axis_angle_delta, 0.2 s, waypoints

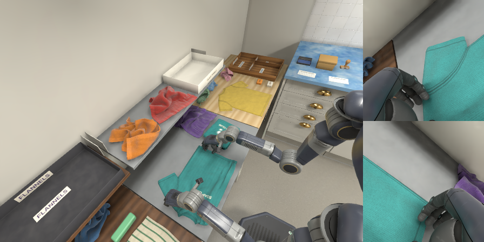R 568 -156 43, 0 0 -100, 100 0 0, 33, tips 15 23 125, 21 70 125, 4 71 126, -13 71 122, -28 73 109. L 569 206 43, 0 0 -100, -100 0 0, 33, tips 15 -23 125, 21 -71 126, 4 -71 125, -13 -72 122, -28 -73 109. Base. Camera 299 446 978, 43 -56 -71, -84 -54 -8

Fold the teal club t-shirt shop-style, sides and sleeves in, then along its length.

right position: -0.3 -0.1 -1.0; gripper: 3.2; thumb: 0.0 0.0 0.0; index: 0.0 0.0 0.0; middle: 0.0 0.0 0.0; ring: 0.0 0.0 0.0; little: 0.0 0.0 0.0
left position: -0.2 -0.2 -1.0; gripper: 3.3; thumb: 0.0 0.1 0.0; index: 0.0 -0.1 0.0; middle: 0.0 0.0 0.0; ring: 0.0 0.0 0.0; little: 0.0 0.0 0.0
base: 0.0 0.0 0.0
